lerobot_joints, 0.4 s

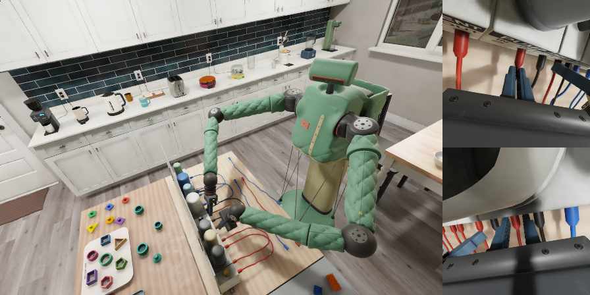R joints 83 32 -105 91 -106 42 -108, 885 -23 57, 33 38 -86, -3 -91 -41, 23. L joints 73 40 -90 96 -111 50 -117, 863 85 57, 33 -39 -86, -2 -92 40, 5. Torso joints 697. Base. Camera 1054 684 1120, -31 -72 -62, -88 47 -10
{"right_j1.pos": 83.5, "right_j2.pos": 32.1, "right_j3.pos": -104.7, "right_j4.pos": 91.4, "right_j5.pos": -106.3, "right_j6.pos": 42.3, "right_j7.pos": -107.5, "right_grip.pos": 21, "left_j1.pos": 72.5, "left_j2.pos": 39.8, "left_j3.pos": -89.7, "left_j4.pos": 96.2, "left_j5.pos": -110.5, "left_j6.pos": 50.2, "left_j7.pos": -117.3, "left_grip.pos": 5, "t1.pos": 697.1, "forward.pos": 0.0, "left.pos": 0.0, "turn_left.pos": 0.0}

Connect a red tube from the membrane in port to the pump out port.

{"right_j1.pos": 83.4, "right_j2.pos": 32.0, "right_j3.pos": -104.7, "right_j4.pos": 91.1, "right_j5.pos": -106.0, "right_j6.pos": 42.2, "right_j7.pos": -107.8, "right_grip.pos": 21, "left_j1.pos": 72.7, "left_j2.pos": 38.7, "left_j3.pos": -89.5, "left_j4.pos": 93.8, "left_j5.pos": -109.3, "left_j6.pos": 50.2, "left_j7.pos": -119.0, "left_grip.pos": 0, "t1.pos": 697.1, "forward.pos": -0.3, "left.pos": 0.0, "turn_left.pos": 0.0}
